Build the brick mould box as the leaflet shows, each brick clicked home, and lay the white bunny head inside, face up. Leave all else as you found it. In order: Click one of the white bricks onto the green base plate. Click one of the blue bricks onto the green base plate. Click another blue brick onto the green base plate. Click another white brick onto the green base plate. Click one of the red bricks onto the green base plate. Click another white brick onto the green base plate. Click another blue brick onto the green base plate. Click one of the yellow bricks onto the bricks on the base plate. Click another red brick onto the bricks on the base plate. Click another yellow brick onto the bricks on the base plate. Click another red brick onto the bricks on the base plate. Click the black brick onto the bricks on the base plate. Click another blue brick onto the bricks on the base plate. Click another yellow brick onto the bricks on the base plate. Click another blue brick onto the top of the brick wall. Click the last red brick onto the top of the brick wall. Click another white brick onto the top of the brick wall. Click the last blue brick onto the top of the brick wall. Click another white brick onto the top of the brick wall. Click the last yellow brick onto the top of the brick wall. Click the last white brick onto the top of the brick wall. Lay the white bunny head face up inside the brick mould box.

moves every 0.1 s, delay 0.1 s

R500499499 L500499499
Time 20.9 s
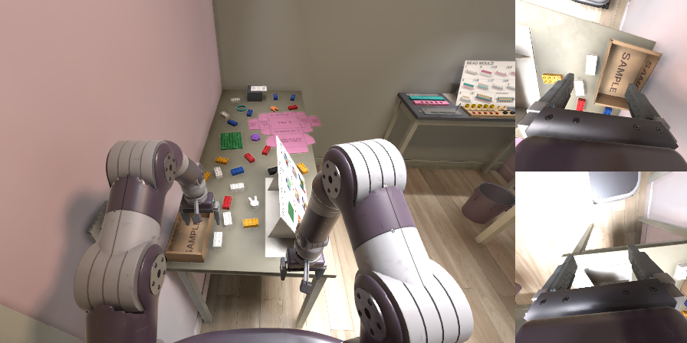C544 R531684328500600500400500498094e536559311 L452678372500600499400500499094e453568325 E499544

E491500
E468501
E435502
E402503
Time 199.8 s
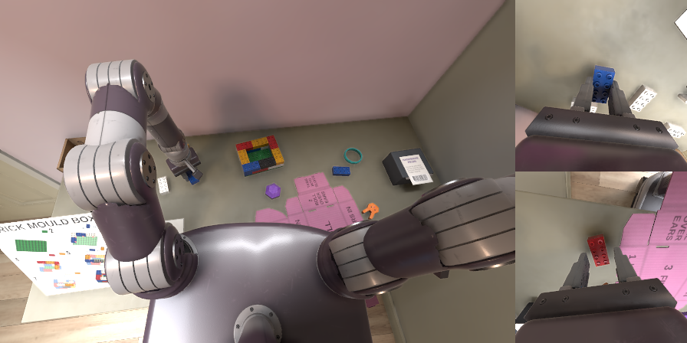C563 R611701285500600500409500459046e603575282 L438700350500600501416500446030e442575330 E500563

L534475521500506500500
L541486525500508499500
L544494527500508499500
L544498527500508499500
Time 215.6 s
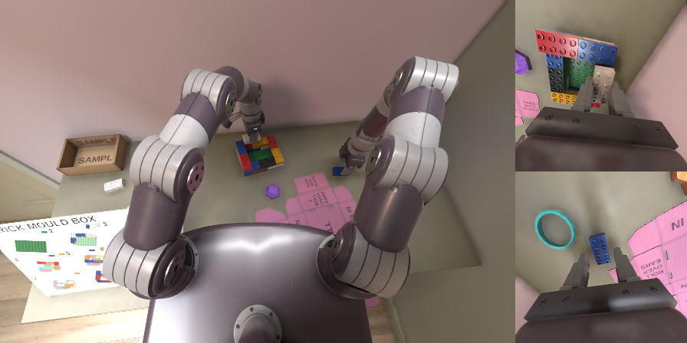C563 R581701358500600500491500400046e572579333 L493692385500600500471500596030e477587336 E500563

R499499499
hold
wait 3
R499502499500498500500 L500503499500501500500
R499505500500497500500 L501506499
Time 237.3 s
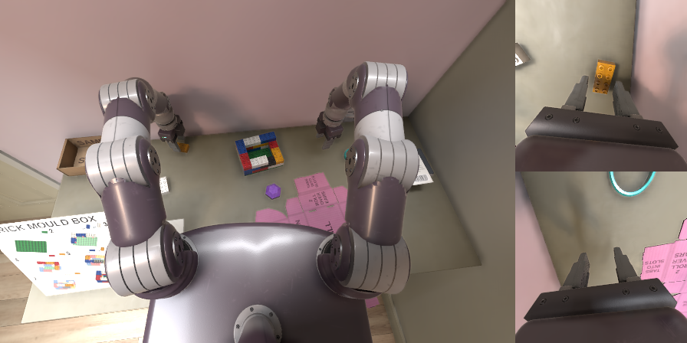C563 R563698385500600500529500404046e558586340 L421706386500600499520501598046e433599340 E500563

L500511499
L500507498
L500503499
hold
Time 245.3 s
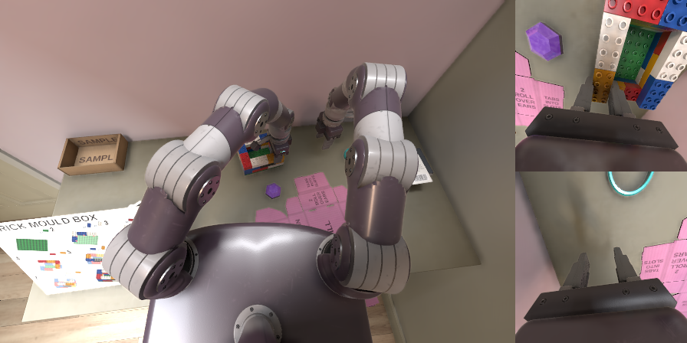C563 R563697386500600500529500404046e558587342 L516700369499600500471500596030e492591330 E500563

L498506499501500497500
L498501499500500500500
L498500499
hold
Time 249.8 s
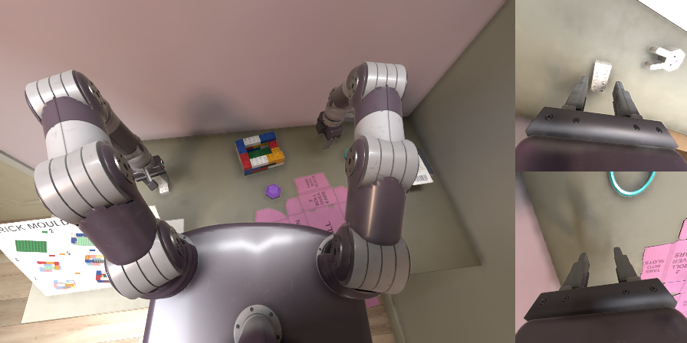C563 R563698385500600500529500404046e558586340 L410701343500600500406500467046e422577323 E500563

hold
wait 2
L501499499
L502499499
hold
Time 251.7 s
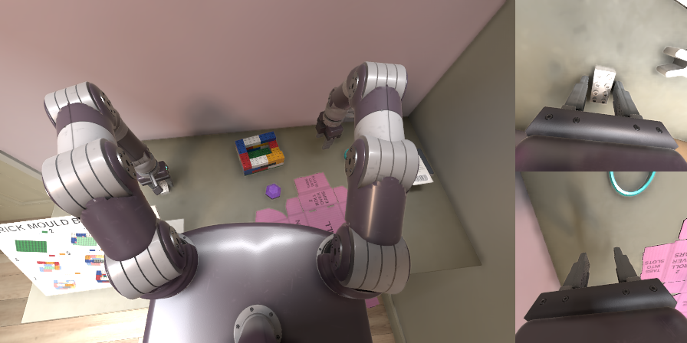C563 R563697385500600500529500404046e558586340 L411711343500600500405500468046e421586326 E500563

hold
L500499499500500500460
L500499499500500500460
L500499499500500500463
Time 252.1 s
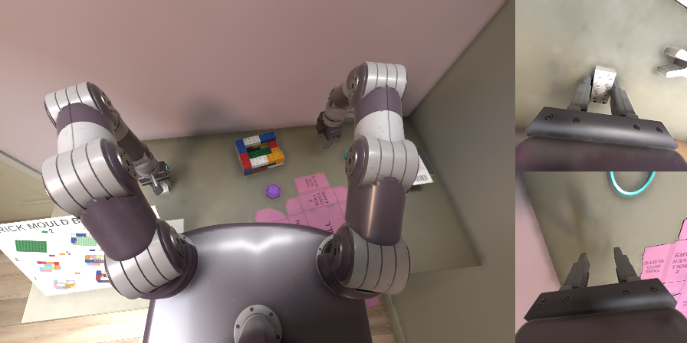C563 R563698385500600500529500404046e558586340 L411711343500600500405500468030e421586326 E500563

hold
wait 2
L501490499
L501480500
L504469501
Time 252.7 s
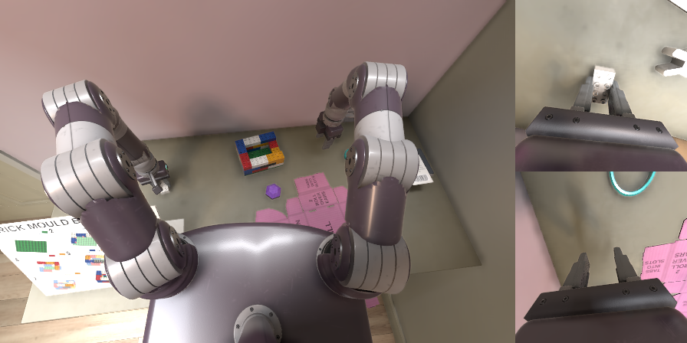C563 R563698385500600500529500404046e558586340 L411708343500600500405500468030e421585325 E500563

L510462502
L523461506
L536465512
L547477516
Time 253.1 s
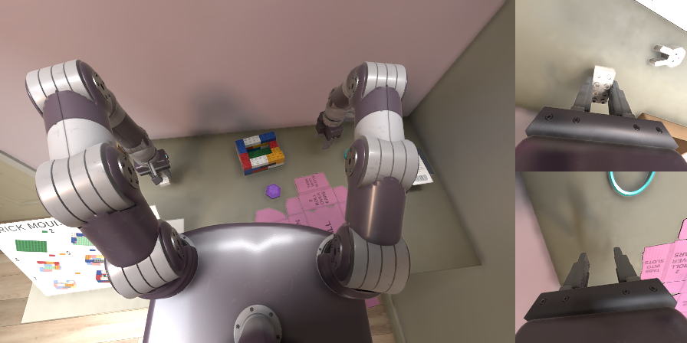C563 R563697385500600500529500404046e558586341 L420691347499600500405499468030e431569322 E500563

L552489518500501499500
L554496518
L554499517
L553500517
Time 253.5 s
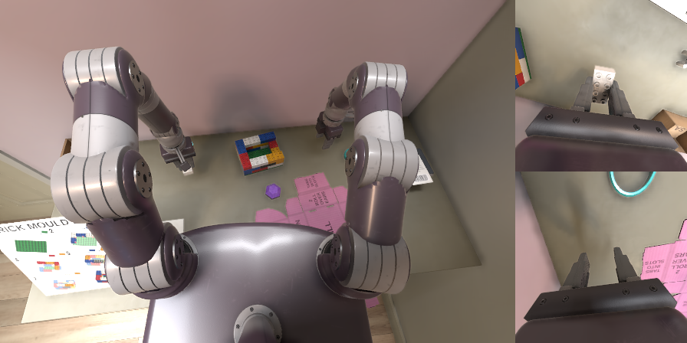C563 R563698385500600500529500404046e558586340 L443688354499600500405499469030e447567325 E500563

L553499518
L554499518500501499500
L554500518
L554500518
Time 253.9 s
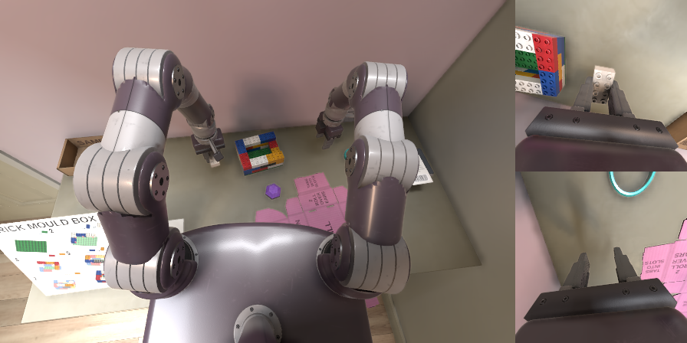C563 R563698385500600500529500404046e557586340 L462688362499600499405499470030e458569327 E500563

L553499517
L554499517
L554500517501501498500
L553500518
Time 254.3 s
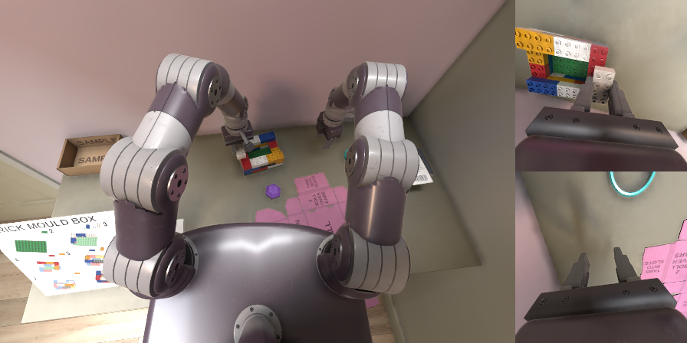C563 R563698385500600500529500404046e557586340 L485688370499600500405499470030e472574329 E500563

L553499518
L551501517
L547503515500501499500
L535505511
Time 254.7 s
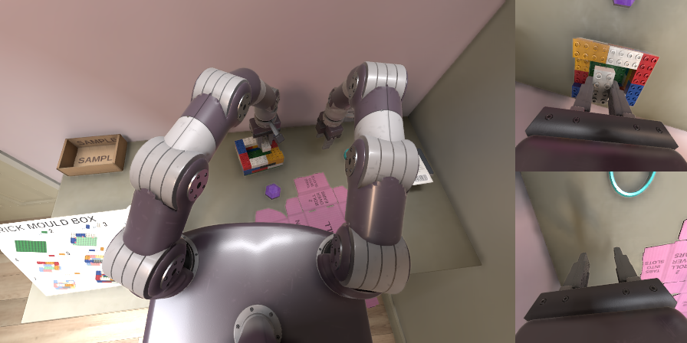C563 R563698385500600500529500404046e557586340 L507689378499600500404499471030e484583330 E500563

L521506507
L510506502
L503504500
hold
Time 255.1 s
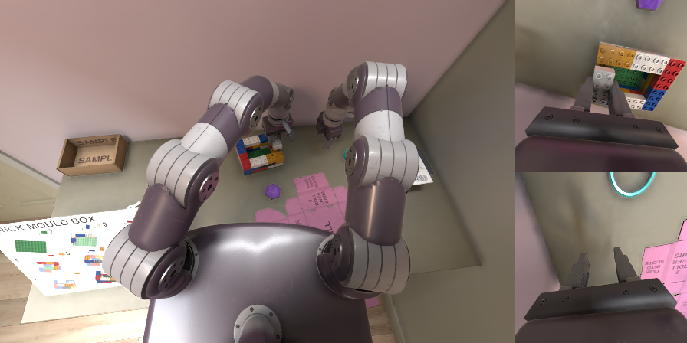C563 R563698385500600500529500404046e557586340 L516692380500600500404500471030e489591331 E500563

L499500499
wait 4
L498499499
hold
L498499499
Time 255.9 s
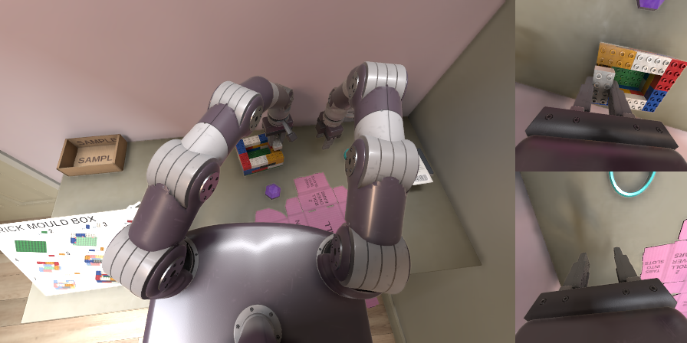C563 R563698385500600500529500404046e557586340 L516692381500600500404500471030e489591332 E500563

hold
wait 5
L498502499503500501500
L498504500506500502500
L499504500507500502500
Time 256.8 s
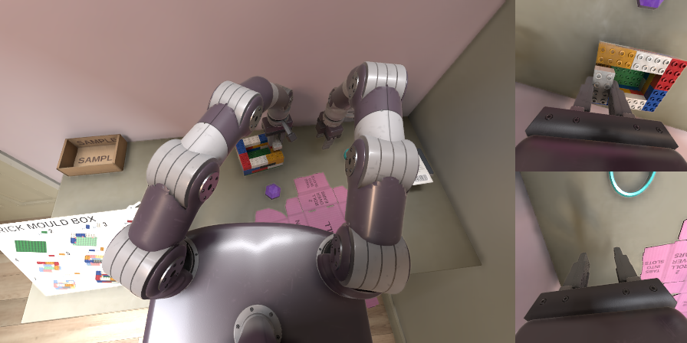C563 R563698385500600500529500404046e557586340 L515693380499600503404500471030e490591331 E500563

L499504498506500502500
L499503498504500501500
L499502499
L499501498
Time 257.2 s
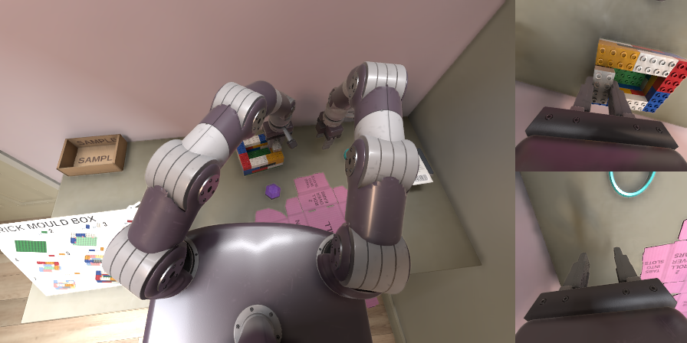C563 R563698385500600500529500404046e557586340 L515695381497599510404500471030e491590330 E500563

L500500498
L500500498
L499501498
L499501498499500500500
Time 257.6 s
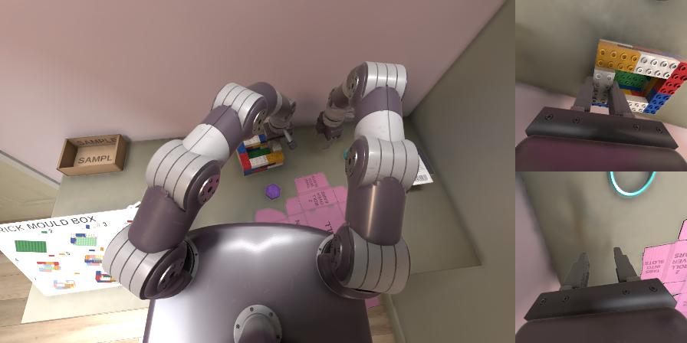C563 R563698385500600500529500404046e557586340 L515695380497599510404500471030e491591330 E500563

L499502498498500499500
L499503499496500498500
L499504500494500498500
L499503500494500498500
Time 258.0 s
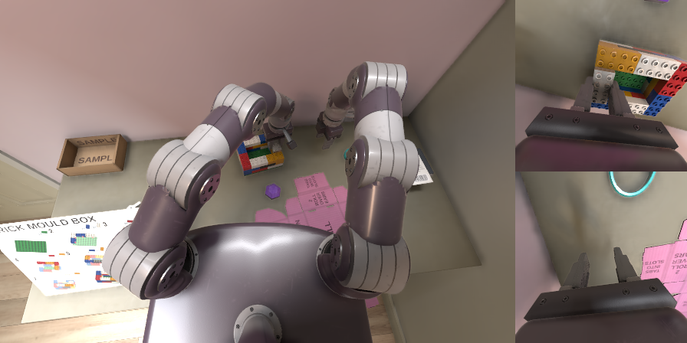C563 R563698385500600500529500404046e557586340 L515697380498600507404500471030e490593331 E500563

L499501500496500498500
L499500499
L499499499500500500500
hold
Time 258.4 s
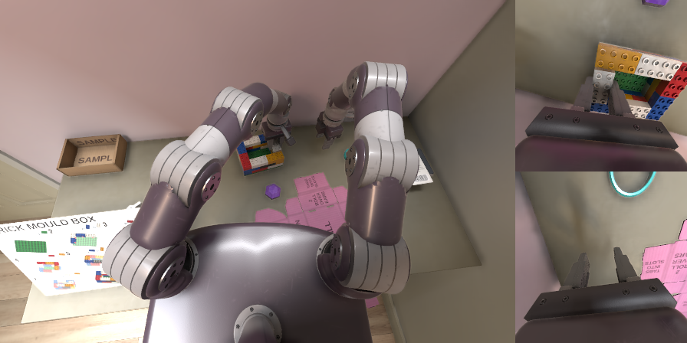C563 R563698385500600500529500404046e557586340 L515698380500600500404500471030e490596332 E500563

hold
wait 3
L499500499
L499501499
L499502499
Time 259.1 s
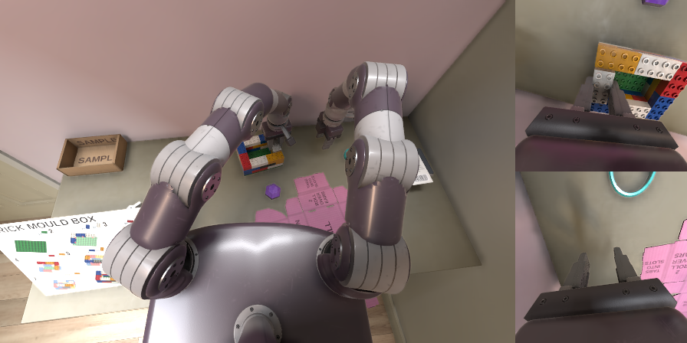C563 R563698385500600500529500404046e557586340 L515698380500600500404500471030e490596332 E500563

hold
L499501499
L499502499
L499504499
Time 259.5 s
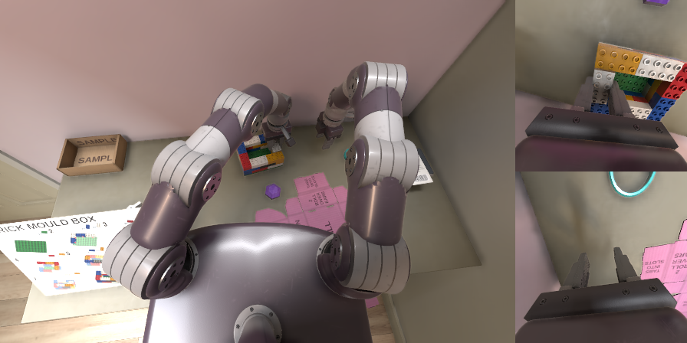C563 R563698385500600500529500404046e557586340 L515699380500600500404500471030e490597333 E500563

L499507499
L499511499
L499515499
L499516499498500499500
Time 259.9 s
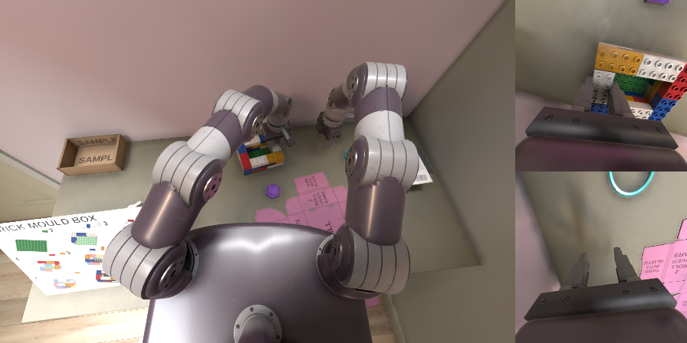C563 R563697385500600500529500404046e558587342 L516700382500600501404500471030e490599334 E500563

L499513499496500499500
L499513499500500500500
L499512498503500501500
L499507498502500500500
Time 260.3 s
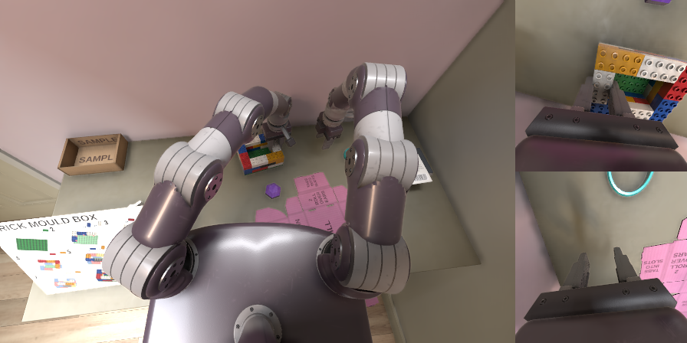C563 R563697386500600500529500404046e558587342 L516700382500600500404500471030e490600335 E500563

L499502498500500500500
L499501499
hold
hold
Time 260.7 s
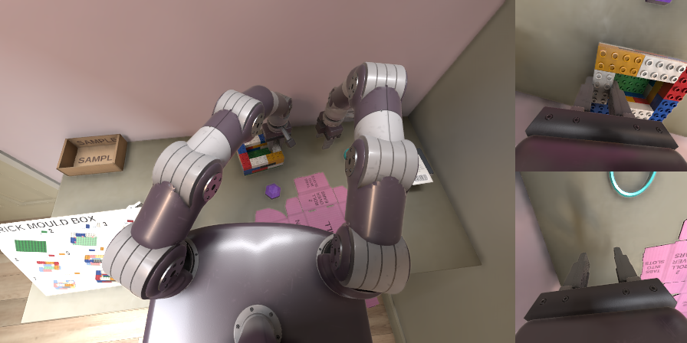C563 R563697385500600500529500404046e557586340 L515700381499600501404500471030e490598333 E500563

hold
L499501498499501499516
hold
L499499499500500500500
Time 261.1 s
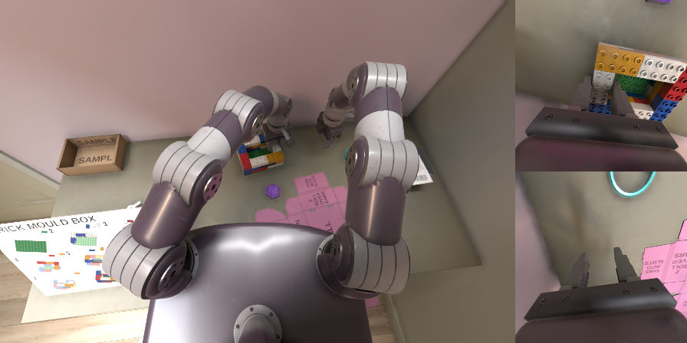C563 R563697385500600500529500404046e557586340 L515700380500600500404500471046e490598333 E500563

hold
hold
L499493499
L499486499500500500512
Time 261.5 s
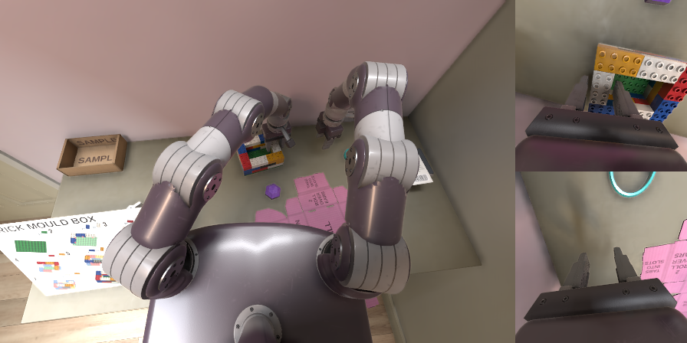C563 R563697385500600500529500404046e557586340 L515700380500600500404500471046e490597333 E500563

L496481498500499500500
L491480495500497500500
L480486490500493500500
L469493484500489500500
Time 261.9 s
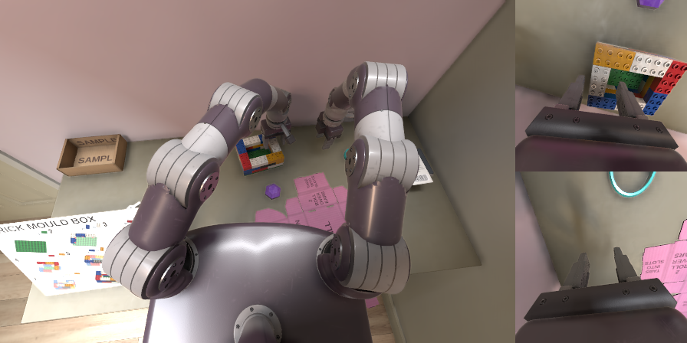C563 R563698385500600500529500404046e557586340 L513693379500600500405500468058e487588331 E500563

L460498479500486500500
L454499477500483500500
L451500476499482500500
L451500476499482500500
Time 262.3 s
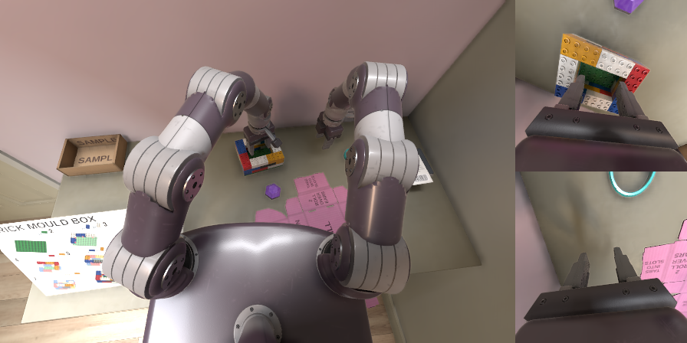C563 R563698385500600500529500404046e557586340 L498692372500600501413501451058e480580330 E500563

L451500476500483501500
L451500476500483501500
L451500475499482501500
L450500475499482501500
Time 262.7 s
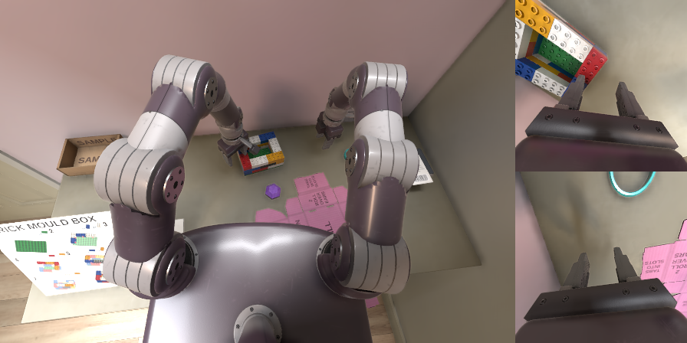C563 R563698385500600500529500404046e557586340 L474692360501600501431501427058e465572327 E500563

L450500476500482501500
L451500476500482501500
L451500476500483500500
L451500476499483500500
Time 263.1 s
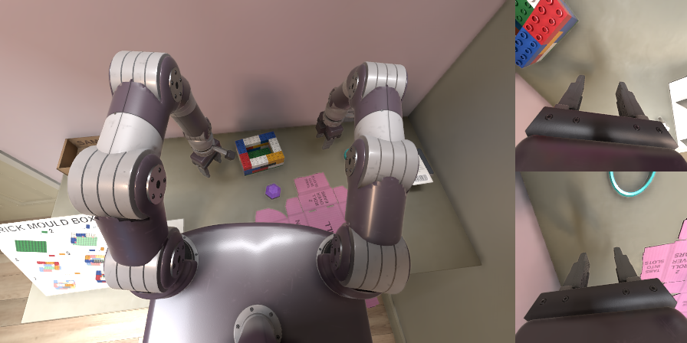C563 R563698385500600500529500404046e558586340 L456692351500600501451501413058e455569325 E500563

L451500476499482501500
L452499476500482501500
L452499476500483501500
L451500476499482501500
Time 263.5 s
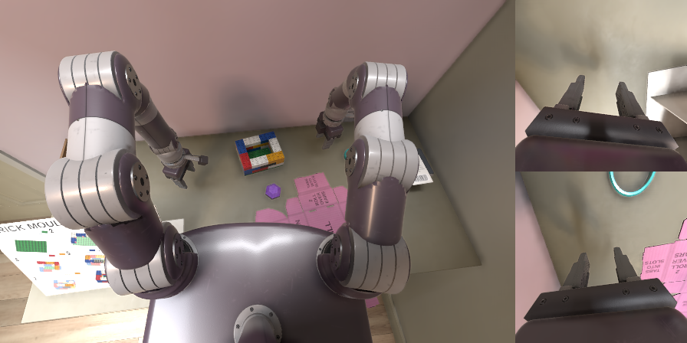C563 R563698385500600500529500404046e558586340 L435692341501600501475501403058e440567321 E500563

L451500476499482501500
L451500476500483501500
L451500476500483501500
L451500476500482501500
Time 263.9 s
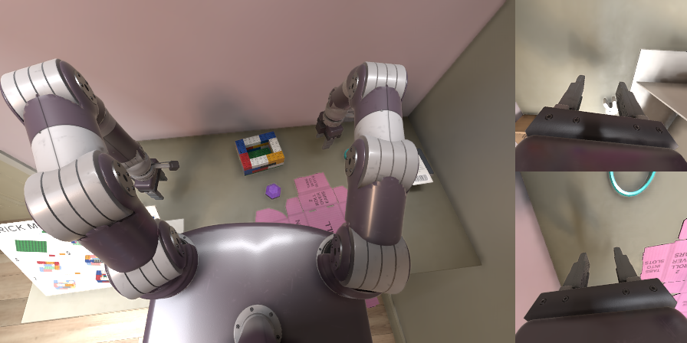C563 R563698385500600500529500404046e558586340 L412692330501600501505501400058e420567313 E500563

L452503477500483501500
L455507478499484501500
L465513482499488501500
L476516488500492501500
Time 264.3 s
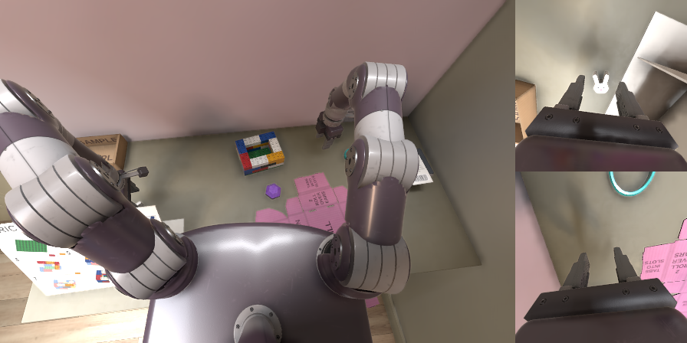C563 R563697385500600500529500404046e558587341 L393694321501600500530500404058e407571306 E500563

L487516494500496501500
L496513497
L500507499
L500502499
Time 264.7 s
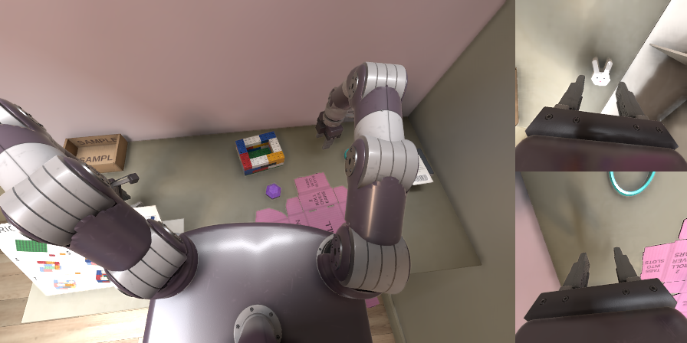C563 R563697385500600500529500404046e558587341 L388701318500600500534500406058e404576306 E500563

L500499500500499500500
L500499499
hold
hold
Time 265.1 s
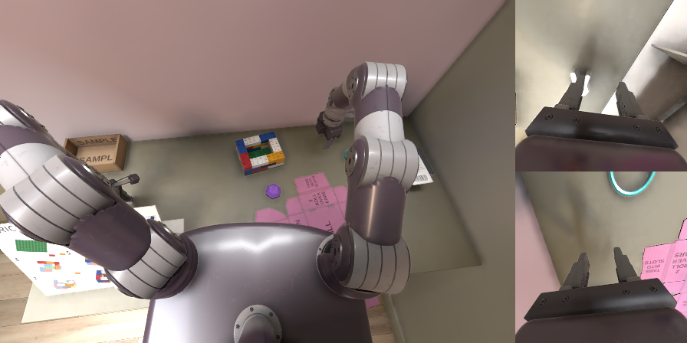C563 R563697385500600500529500404046e558586341 L388701318500600500535500406058e403576306 E500563

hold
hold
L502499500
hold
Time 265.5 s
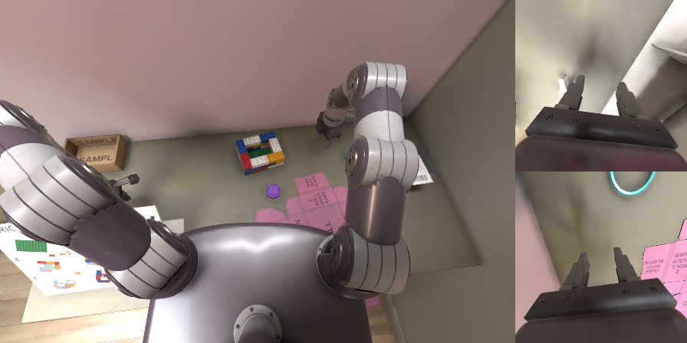C563 R563697385500600500529500404046e558587341 L388701318500600500535500406058e403576306 E500563

hold
L501499499
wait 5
L498496501
L494494503500501500500
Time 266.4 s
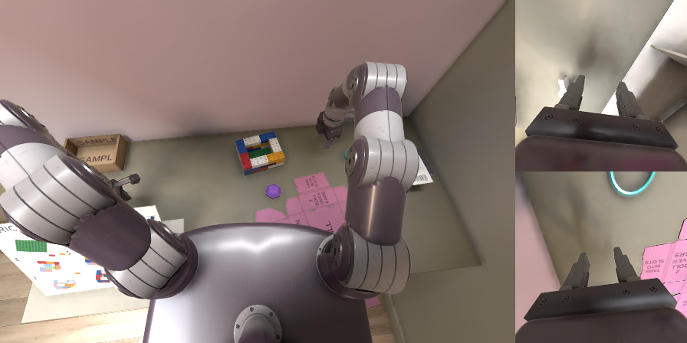C563 R563697385500600500529500404046e558587341 L388701318500600500535500406058e404576306 E500563

L485492509
L476492514500502500500
L470495518
L469500519500502500500
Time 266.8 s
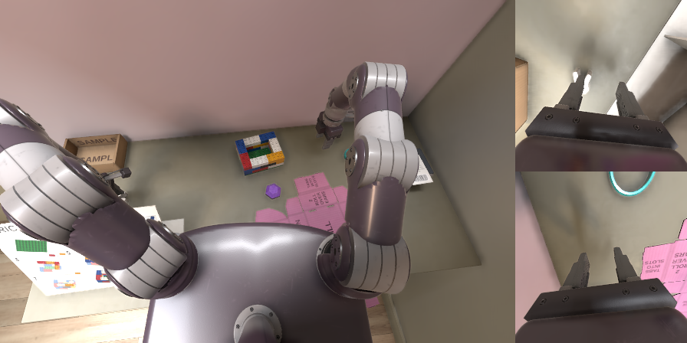C563 R563697385500600500529500404046e558587341 L378698325500600500533500406058e401577307 E500563

L475503514
L484505508501501501500
L494505504501501501500
L499503501
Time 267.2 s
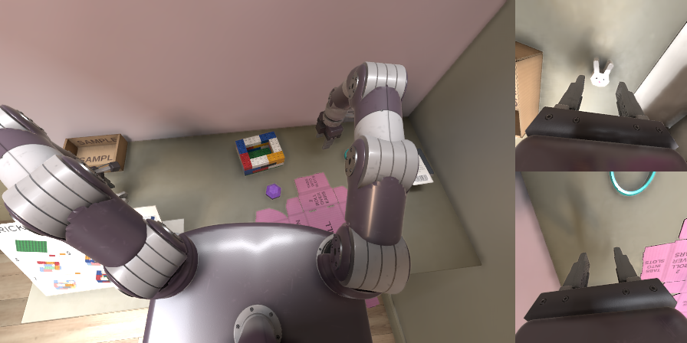C563 R563697385500600500529500404046e558586340 L371701329500600500531500405058e398582308 E500563

hold
hold
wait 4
L501502499
L501506499500501500500
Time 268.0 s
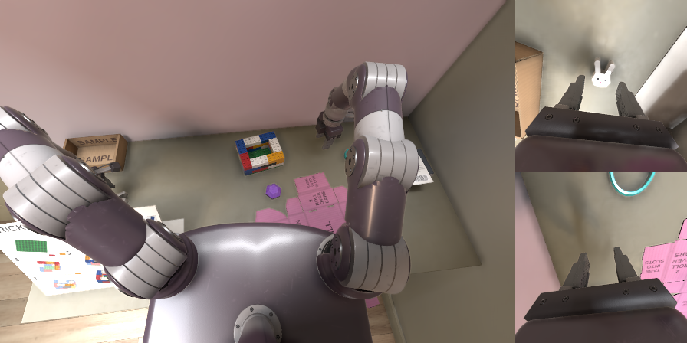C563 R563697385500600500529500404046e558586340 L370701329500600500531500405058e398582308 E500563

L501510499
L501513499500501500500
L500514499
L501513499
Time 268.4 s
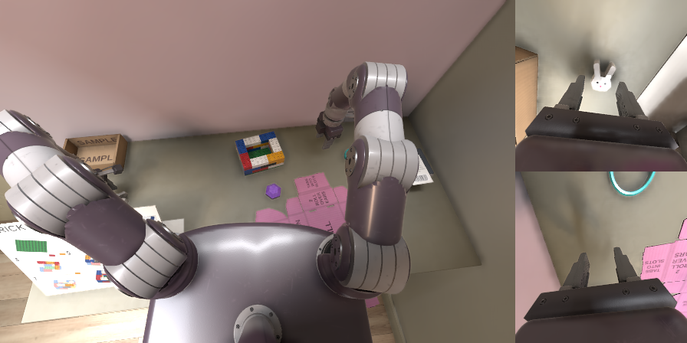C563 R563697385500600500529500404046e558586340 L371706329500600500530500405058e397586309 E500563

L501509499
L501504499
L500501499
hold
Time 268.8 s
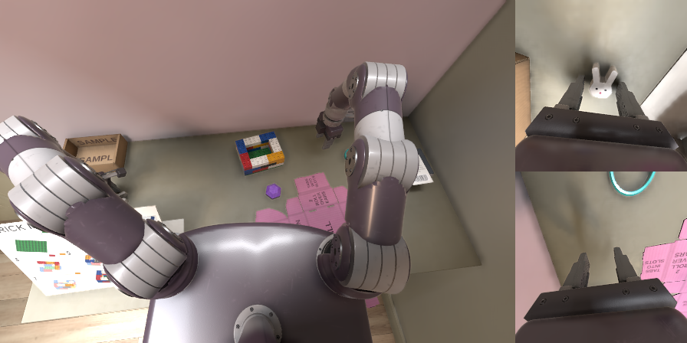C563 R563697385500600500529500404046e558586340 L371710329500600500530500404058e396590310 E500563

hold
L501499499500500501477
hold
hold
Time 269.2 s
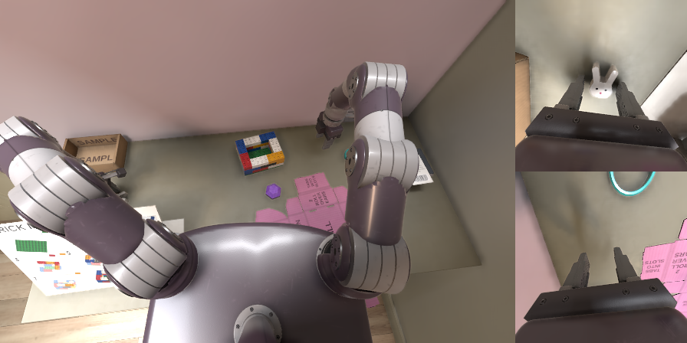C563 R563697385500600500529500404046e558586340 L370711329500600500530500404039e396590310 E500563

hold
hold
L501498499500500500495
hold
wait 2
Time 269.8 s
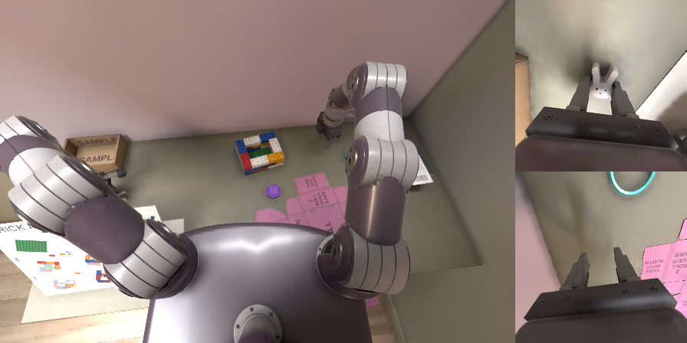C563 R563697385500600500529500404046e558586340 L371710329500600500530500404038e396590310 E500563

L501491499
L501482500
L504471500500501500500
L508463502500503499500
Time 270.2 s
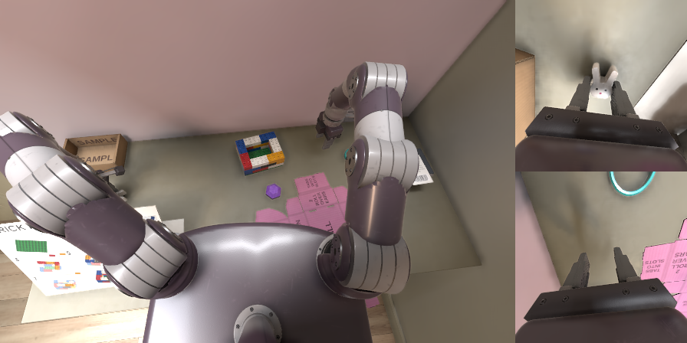C563 R563697385500600500529500404046e558586340 L371703329499600500529500404038e398584309 E500563

L520461506500507499500
L532464511500511500500
L542475514500514500500
L549485517500516499500
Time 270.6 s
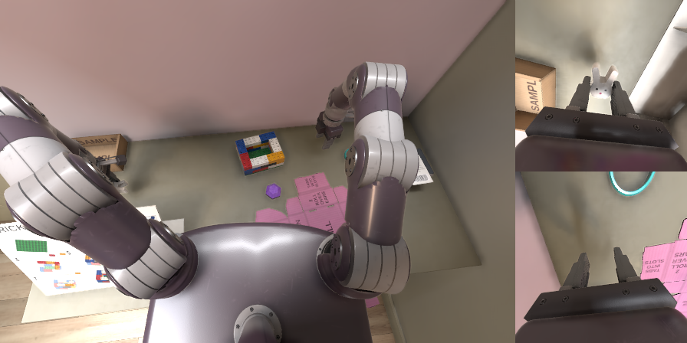C563 R563697385500600500529500404046e558587341 L383689334499600500514500401038e409570310 E500563

L551493518500517499500
L551498518500518499500
L550500518500518499500
L551499518500518499500
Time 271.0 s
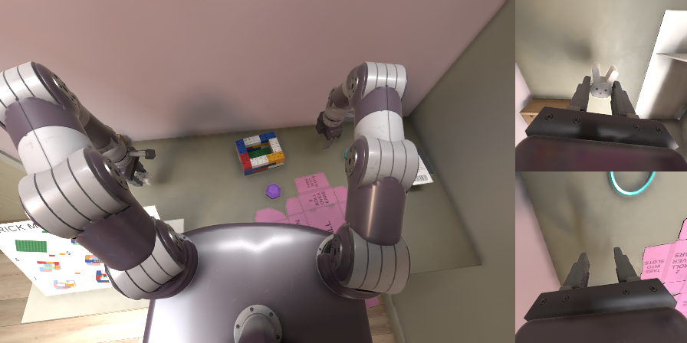C563 R563697385500600500529500404046e558586340 L405687342499600500488500401038e422567316 E500563

L551499518500517499500
L551500517500517499500
L551500518501518499500
L551499518501518499500
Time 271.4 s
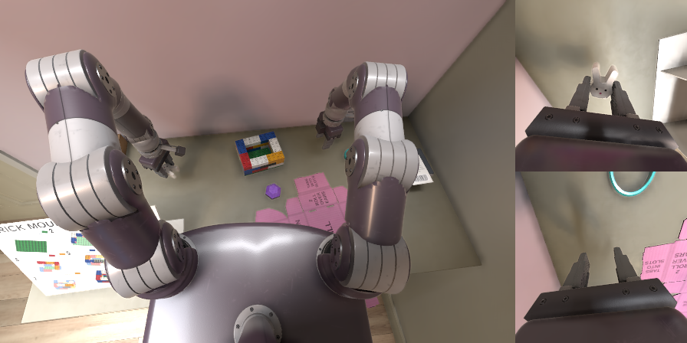C563 R563698385500600500529500404046e558586340 L423687349499600500466499406038e432566321 E500563

L551499518500517499500
L551500518500517499500
L551500518500518499500
L551499518501518499500
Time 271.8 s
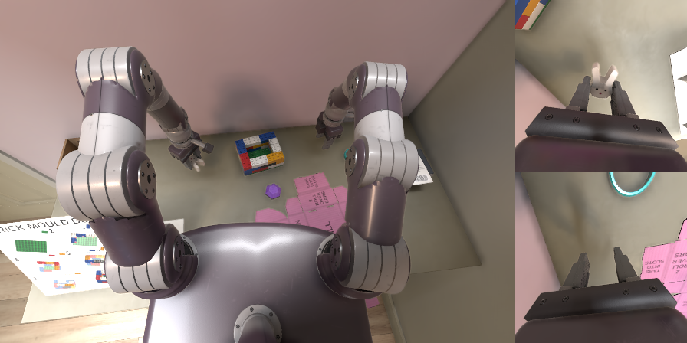C563 R563698385500600500529500404046e558586340 L448687358499600500440499420038e450568326 E500563

L551499518501517499500
L551499518500517499500
L550500518500518499500
L550500518500518499500
